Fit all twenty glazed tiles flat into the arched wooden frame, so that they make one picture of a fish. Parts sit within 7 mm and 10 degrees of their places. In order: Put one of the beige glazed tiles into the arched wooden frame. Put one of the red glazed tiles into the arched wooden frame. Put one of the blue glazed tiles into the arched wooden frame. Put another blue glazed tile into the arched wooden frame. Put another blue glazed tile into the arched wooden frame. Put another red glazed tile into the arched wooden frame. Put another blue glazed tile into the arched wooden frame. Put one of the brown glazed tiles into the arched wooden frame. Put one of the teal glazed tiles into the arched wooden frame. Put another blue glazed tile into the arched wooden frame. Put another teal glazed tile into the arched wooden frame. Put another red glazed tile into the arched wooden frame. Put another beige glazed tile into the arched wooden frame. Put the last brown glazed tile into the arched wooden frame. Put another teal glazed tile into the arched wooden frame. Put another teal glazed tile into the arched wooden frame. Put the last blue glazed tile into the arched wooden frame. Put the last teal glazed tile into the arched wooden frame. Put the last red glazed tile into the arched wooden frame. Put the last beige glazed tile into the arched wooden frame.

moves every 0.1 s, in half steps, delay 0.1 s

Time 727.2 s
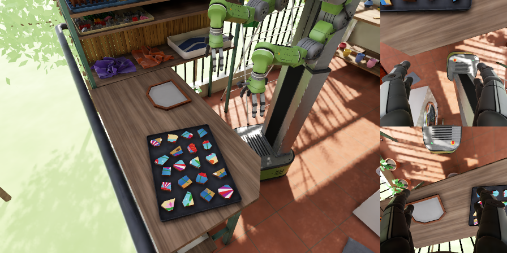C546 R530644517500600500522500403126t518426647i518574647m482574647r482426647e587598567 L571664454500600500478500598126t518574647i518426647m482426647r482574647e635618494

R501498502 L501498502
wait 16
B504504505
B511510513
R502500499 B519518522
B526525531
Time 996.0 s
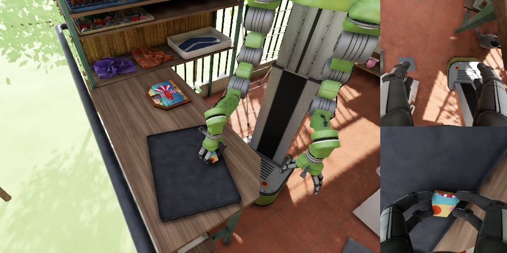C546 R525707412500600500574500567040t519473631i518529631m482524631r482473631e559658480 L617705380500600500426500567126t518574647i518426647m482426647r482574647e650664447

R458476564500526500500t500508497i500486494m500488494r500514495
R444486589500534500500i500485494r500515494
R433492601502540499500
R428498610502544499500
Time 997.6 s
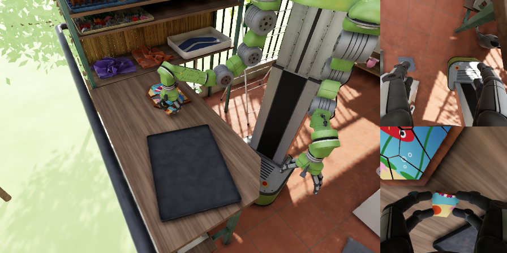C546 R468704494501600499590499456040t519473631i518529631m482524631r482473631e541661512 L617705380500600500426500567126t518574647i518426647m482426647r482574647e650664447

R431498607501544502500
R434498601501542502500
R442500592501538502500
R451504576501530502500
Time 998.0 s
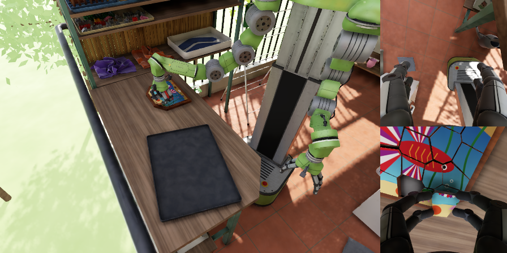C546 R454705515501600499573499432040t519473631i518529631m482524631r482473631e530656519 L617705380500600500426500567126t518574647i518426647m482426647r482574647e650664447

R459506561501524502500
R471506544501518502500
R481506530501514502500
R492506515
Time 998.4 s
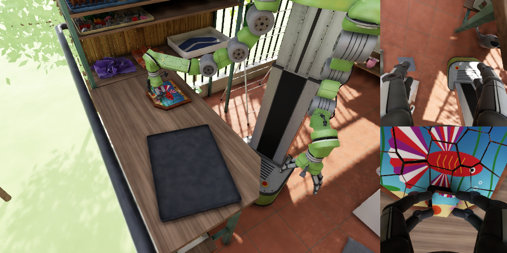C546 R447707525501600499562499422040t519473631i518529631m482524631r482473631e523652523 L617705380500600500426500567126t518574647i518426647m482426647r482574647e650664447

R499504507
R501498502501502502500
Rm500487493
hold
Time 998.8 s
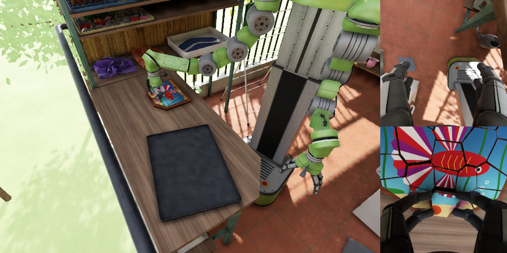C546 R446707526500600500561500421040t519473631i518529631m482524631r482473631e523652523 L617705380500600500426500567126t518574647i518426647m482426647r482574647e650664447

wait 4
R504496500
hold
hold
hold
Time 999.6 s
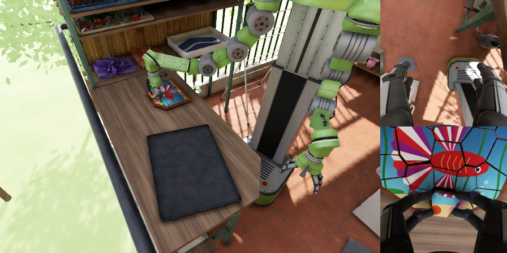C546 R447707526500600500561500421040t519473631i518529631m482524631r482473631e524653523 L617705380500600500426500567126t518574647i518426647m482426647r482574647e650664447

R503498501500498500500
R505498502500496500500
R507500505500496500500
R507500505500496500500
R506500504
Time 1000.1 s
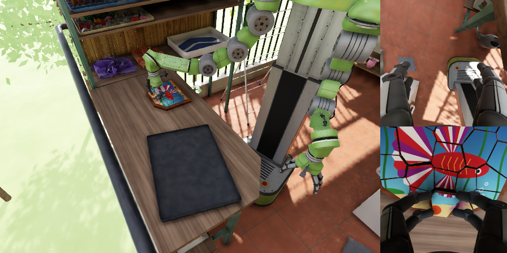C546 R447708527500600500563500422040t519473631i518529631m482524631r482473631e524653523 L617705380500600500426500567126t518574647i518426647m482426647r482574647e650664447

R504502500
R503506501
R503510501
R503508501
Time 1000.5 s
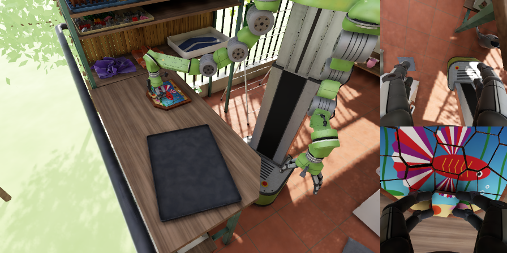C546 R448709527500600500563500423040t519473631i518529631m482524631r482473631e524653523 L617705380500600500426500567126t518574647i518426647m482426647r482574647e650664447

R503506501
R502502499
hold
hold
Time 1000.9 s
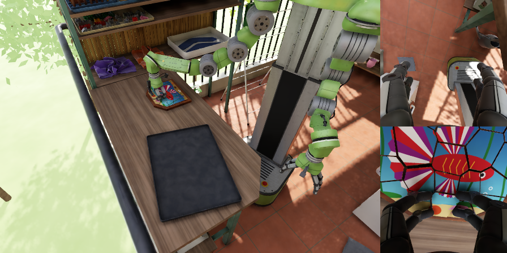C546 R448710527500600500564500423040t519473631i518529631m482524631r482473631e524653523 L617705380500600500426500567126t518574647i518426647m482426647r482574647e650664447

hold
Rt500504499i500492497m500493497r500508498
Rt500501500i500499500m500499500r500501500
Rt500499500i500501500m500501500r500499500
Rt500498500i500502500m500502500r500498500
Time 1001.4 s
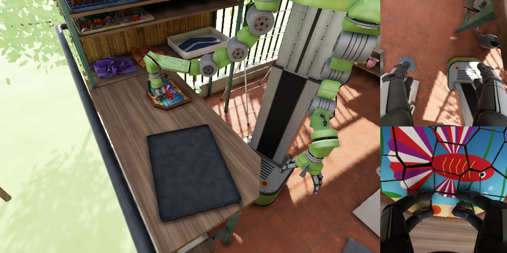C546 R448710527500600500564500423040t519473631i518529631m482524631r482473631e524653523 L617705380500600500426500567126t518574647i518426647m482426647r482574647e650664447

R504496500t500497500i500503500m500503500r500497500
Rt500496500i500503501m500507500r500496500
Ri500501500
R503496501
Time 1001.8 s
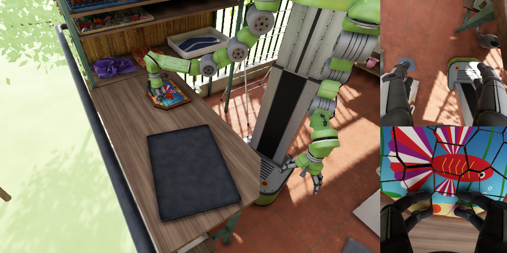C546 R448710527500600500564500423047t519469631i518532631m482530631r482469631e525654523 L617705380500600500426500567126t518574647i518426647m482426647r482574647e650664447

R503486501t499500499
R502464499
R505402497500504500500
R512344494500512500500t500498503i500504504m500504504r500496504
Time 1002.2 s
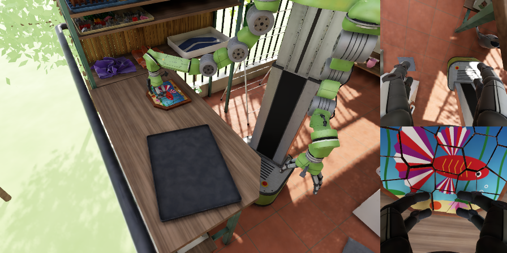C546 R448702527500600500563500422047t518469630i518531631m482532631r482468631e524652523 L617705380500600500426500567126t518574647i518426647m482426647r482574647e650664447

R522344486500526500500t500494509i500508511m500508511r500492511
R535384480500538500500t500487516i500514515m500514515r500486515
R542416476499548498500t500485512i500512510m500512510r500488510
R557442467499568498500t500484506i500517505m500517505r500483505
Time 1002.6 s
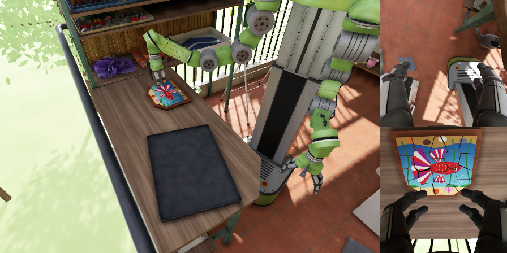C546 R454676523499600500543501410074t518456645i518546645m482546645r482454645e526642522 L617705380500600500426500567126t518574647i518426647m482426647r482574647e650664447

R575466457499588498500t500484501i500518501m500517501r500483501
R584486453499598498500t500480500i500520501m500519501r500481501
R584494453499598498500t500483500i500518500m500518500r500482500
R580500455498594496500
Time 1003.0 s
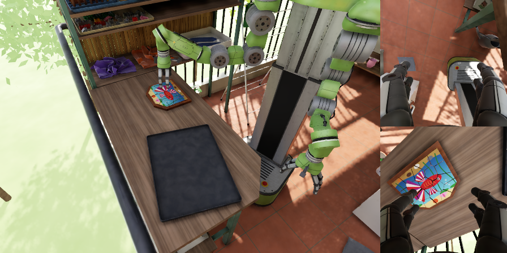C546 R467672516498600500488500401114t518436647i518566647m482565647r482435647e537638519 L617705380500600500426500567126t518574647i518426647m482426647r482574647e650664447

R573500458498586496500t500493500
R562500467499574498500
R551500472499560498500
R537502481499544498500
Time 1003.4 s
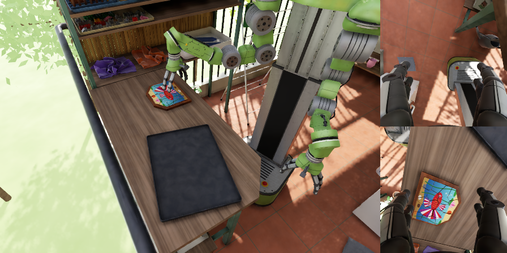C546 R480672508499600500437499423126t518426647i518574647m482574647r482426647e551638517 L617705380500600500426500567126t518574647i518426647m482426647r482574647e650664447

R525500487499530498500
R514500493499516498500
R507498496499508498500
R504500500
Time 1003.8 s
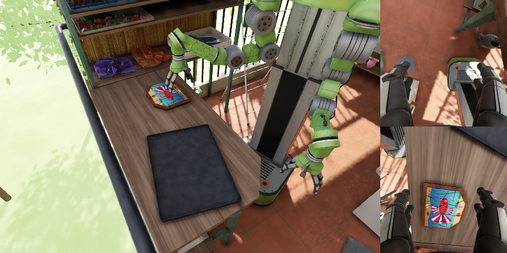C546 R485672505499600500423500436126t518426647i518574647m482574647r482426647e556638517 L617705380500600500426500567126t518574647i518426647m482426647r482574647e650664447

hold
hold
hold
hold
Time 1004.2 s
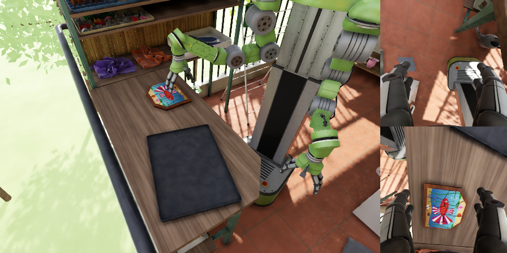C546 R485672505500600500423500437126t518426647i518574647m482574647r482426647e556637517 L617705380500600500426500567126t518574647i518426647m482426647r482574647e650664447

hold
hold
R501500502
hold
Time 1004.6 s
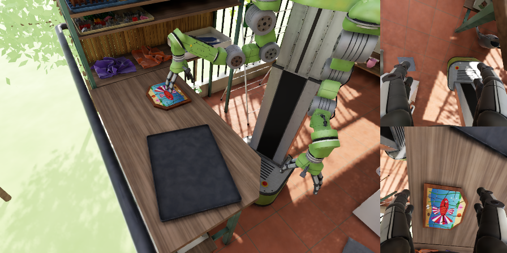C546 R485672505500600500423500436126t518426647i518574647m482574647r482426647e556637517 L617705380500600500426500567126t518574647i518426647m482426647r482574647e650664447

hold
hold
hold
hold
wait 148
done
